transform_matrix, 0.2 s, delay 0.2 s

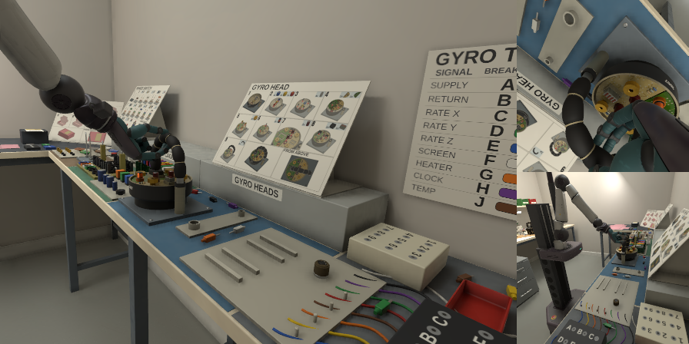R 544 92 985, 100 0 7, 7 -1 -100, 20, tips 12 26 125, 23 61 124, 5 62 124, -10 43 56, -22 42 51. Base. Camera 165 -588 1081, 72 66 -21, 68 -73 7
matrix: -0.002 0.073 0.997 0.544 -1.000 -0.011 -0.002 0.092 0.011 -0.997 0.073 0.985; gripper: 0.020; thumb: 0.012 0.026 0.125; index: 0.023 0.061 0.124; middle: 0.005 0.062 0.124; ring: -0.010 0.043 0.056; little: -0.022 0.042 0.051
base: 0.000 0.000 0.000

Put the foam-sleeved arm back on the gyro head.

matrix: -0.006 0.058 0.998 0.542 -1.000 -0.010 -0.005 0.090 0.010 -0.998 0.058 0.981; gripper: 0.005; thumb: 0.023 0.077 0.096; index: 0.020 0.042 0.115; middle: 0.005 0.042 0.113; ring: -0.010 0.044 0.056; little: -0.021 0.042 0.051
